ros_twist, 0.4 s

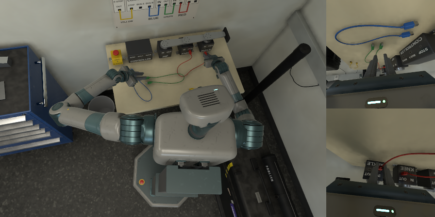R 774 -216 41, 77 19 -60, -25 97 -1, 15. L 553 225 80, 42 -61 -67, 82 57 0, 24. Base. Camera -160 185 1395, 35 -7 -93, 2 -100 8

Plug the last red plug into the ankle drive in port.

right_twist: {linear: {x: 0.023, y: -0.001, z: 0.007}, angular: {x: 0.00, y: 0.00, z: 0.00}}
right_gripper: {position: 0.000}
left_twist: {linear: {x: 0.000, y: 0.000, z: 0.000}, angular: {x: 0.00, y: 0.00, z: 0.00}}
left_gripper: {position: 0.024}
cmd_vel: {linear: {x: 0.000, y: 0.000}, angular: {z: 0.000}}
